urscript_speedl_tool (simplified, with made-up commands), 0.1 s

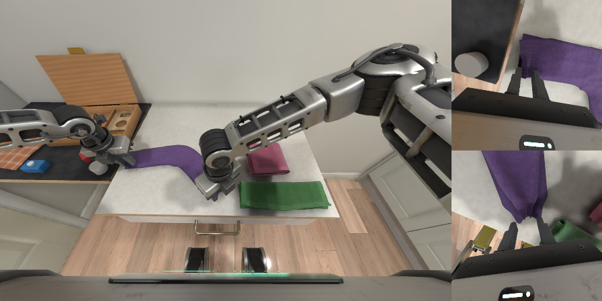R -17 435 182, 0 100 0, 75 0 66, 40. L -340 435 289, 0 99 14, 99 -2 13, 22. Base. Head 0 52. Camera 572, 0 79 62, 100 0 0

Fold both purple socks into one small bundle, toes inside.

right: speedl(in_tool([0.009, 0.016, -0.074, 0.00, 0.00, -0.17]), a=5)
right: rq_move(161)
left: speedl(in_tool([-0.003, 0.043, -0.109, -0.06, -0.05, 0.73]), a=5)
left: rq_move(205)
set_base([0.000, 0.000, 0.00])
set_head([0.00, 0.00])
